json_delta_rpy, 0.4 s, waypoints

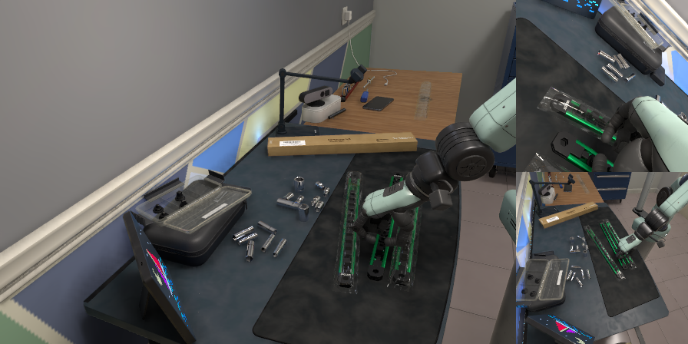R 149 -419 49, 0 0 -100, -22 -97 0, 6, tips 17 32 107, 18 62 108, 6 44 74, -10 41 66, -21 39 60. Camera 813 -528 561, -87 -16 -47, -15 99 -5

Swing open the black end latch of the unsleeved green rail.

{"arm": {"position": {"x": 0.9, "y": -0.8, "z": -41.9}, "rotation": {"roll": 0.0, "pitch": -0.1, "yaw": 0.0}, "thumb": {"thumb_x": 1.0, "thumb_y": 0.1, "thumb_z": -0.3}, "index": {"index_x": -0.2, "index_y": 0.2, "index_z": 0.1}, "middle": {"middle_x": 0.0, "middle_y": 0.0, "middle_z": -0.1}, "ring": {"ring_x": -0.1, "ring_y": 0.1, "ring_z": -0.5}, "little": {"little_x": 0.5, "little_y": 0.2, "little_z": 0.0}}}
